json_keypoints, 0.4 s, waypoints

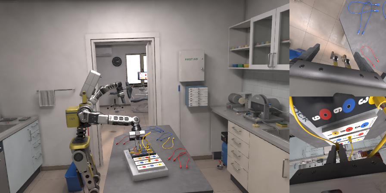R 442 -656 128, 0 -70 -72, 100 0 0, 11. L 418 240 287, 24 0 -97, 8 -100 2, 110. Base. Camera 270 -1954 679, 17 97 -15, 98 -17 -4
{"right": {"points": [441.7, -572.0, 214.5, 426.6, -655.6, 128.5, 457.2, -655.6, 128.5]}, "left": {"points": [389.5, 240.3, 403.4, 423.7, 175.4, 288.3, 413.0, 305.0, 285.6]}, "base": [0.0, 0.0, 0.000]}

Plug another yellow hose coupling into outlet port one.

{"right": {"points": [441.3, -575.0, 198.0, 431.0, -659.5, 112.9, 451.3, -659.5, 112.8]}, "left": {"points": [389.4, 240.3, 403.5, 423.6, 175.5, 288.4, 412.9, 305.0, 285.7]}, "base": [0.1, 0.0, 0.000]}
